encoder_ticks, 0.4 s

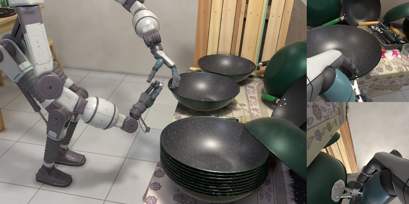R joints 37 10 -38 58 -9 78 -98, 607 40 634, 62 9 78, -22 97 6, 16, tips 23 36 153, 28 76 154, 7 70 154. L joints 74 50 -79 113 31 -41 93, 621 40 658, -12 -58 -80, -98 -4 18, 108, tips 21 8 153, 30 -118 155, 6 -123 155. Torso joints 395. Base. Camera 923 -1478 1347, -20 87 -46, 97 23 2
2473,2158,1612,2712,1944,2938,937,16,23,36,153,28,76,154,7,70,154,2889,2612,1148,3329,2396,1576,3108,108,21,8,153,30,-118,155,6,-123,155,395,0,0,2048

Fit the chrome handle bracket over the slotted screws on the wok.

2475,2158,1613,2710,1944,2938,938,1,27,66,143,29,53,145,7,63,151,2889,2612,1148,3328,2397,1576,3108,107,21,7,153,30,-118,155,6,-123,155,395,0,0,2048
